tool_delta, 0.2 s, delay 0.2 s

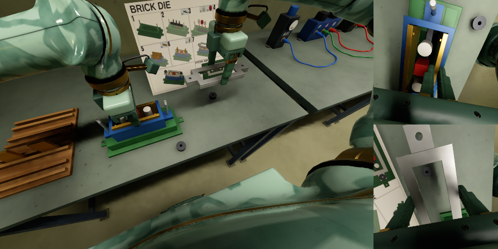R 99 252 357, 0 100 0, 35 0 -94, 80. L -144 289 197, 0 100 0, 35 0 -94, 8. Base. Camera 398, 0 85 53, 100 0 0

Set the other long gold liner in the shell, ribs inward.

R500501497500500500490 L499501501500500500510 B500500500
